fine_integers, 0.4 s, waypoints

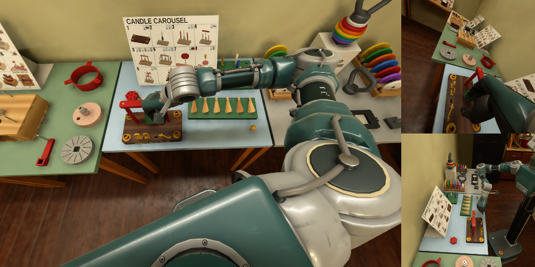R 426 3 1002, -7 10 -99, 72 69 2, 8, tips 15 31 124, 16 64 126, 7 44 74, -10 41 66, -22 39 60. Base. Camera 109 -28 1499, 38 -16 -91, -40 -92 0
42587,257,100213,-11939,-27944,-948,772,1512,3106,12430,1555,6361,12613,665,4394,7421,-1021,4063,6605,-2183,3861,5968,0,0,0

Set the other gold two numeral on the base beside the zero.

41834,-902,100122,-17979,-21928,-3576,765,1431,2953,12443,1604,6440,12606,663,4392,7429,-1027,4064,6619,-2156,3862,5972,-5,-18,0
